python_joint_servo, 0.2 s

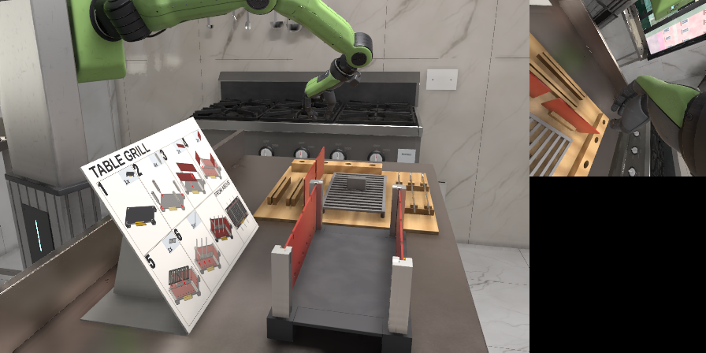R joints -55 112 57 82 6, 411 -524 1090, 44 17 -88, -36 93 0, 15, tips 15 32 124, 24 62 125, 7 62 125, -10 40 66. Torso joints 821. Base. Camera -732 -1158 1318, 77 56 -30, 58 -81 -2
arm.servo_j([-0.966, 1.959, 0.993, 1.433, 0.105])
arm.gripper.move(0.015)
arm.move_thumb(0.015, 0.032, 0.124)
arm.move_index(0.024, 0.062, 0.125)
arm.move_middle(0.007, 0.062, 0.125)
arm.move_ring(-0.010, 0.040, 0.066)
torso.move(0.821)
base.move(0.000, 0.000, 0.000)

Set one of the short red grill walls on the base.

arm.servo_j([-0.960, 1.960, 0.986, 1.444, 0.110])
arm.move_thumb(0.015, 0.032, 0.125)
arm.move_ring(-0.010, 0.040, 0.067)
torso.move(0.803)
